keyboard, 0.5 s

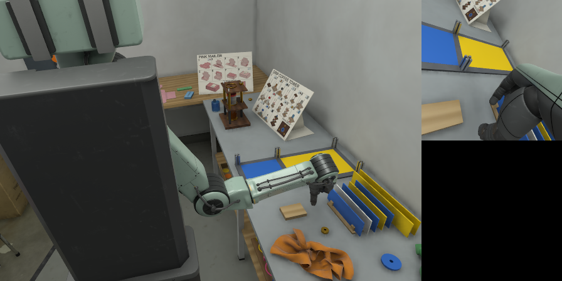R 339 770 769, -1 100 1, 52 0 86, 25, tips 19 25 149, 20 87 150, 8 52 90, -14 48 79. Base. Camera 885, -4 54 84, 100 7 0

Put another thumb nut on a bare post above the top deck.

> d22 f53 s67 e5
